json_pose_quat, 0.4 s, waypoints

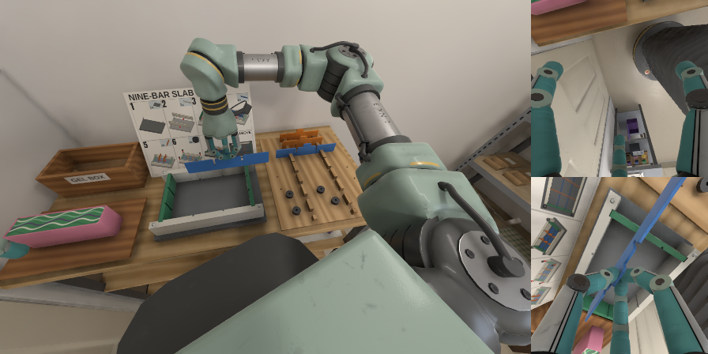R 496 -120 172, 2 -1 -100, -96 29 -2, 1, tips 0 -9 147, 6 6 146, -6 6 146. L 315 303 299, 0 0 -100, 0 -100 0, 142, tips 0 82 147, 71 -41 147, -71 -41 147. Base. Head -28 50. Camera 93 -35 540, 56 -30 -77, -47 -88 0
{"right": {"position": [0.496, -0.120, 0.172], "rotation": [0.004, -0.594, 0.804, -0.011], "gripper": 0.001, "thumb": [0.000, -0.009, 0.147], "index": [0.006, 0.006, 0.146], "middle": [-0.006, 0.006, 0.146]}, "left": {"position": [0.315, 0.303, 0.299], "rotation": [0.000, -1.000, 0.000, 0.001], "gripper": 0.142, "thumb": [0.000, 0.082, 0.147], "index": [0.071, -0.041, 0.147], "middle": [-0.071, -0.041, 0.147]}, "base": [0.000, 0.000, 0.000], "head": [-0.493, 0.876]}

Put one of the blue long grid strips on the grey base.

{"right": {"position": [0.504, -0.040, 0.144], "rotation": [0.009, -0.595, 0.804, -0.014], "gripper": 0.004, "thumb": [0.000, 0.008, 0.138], "index": [-0.009, -0.005, 0.135], "middle": [0.010, -0.006, 0.134]}}
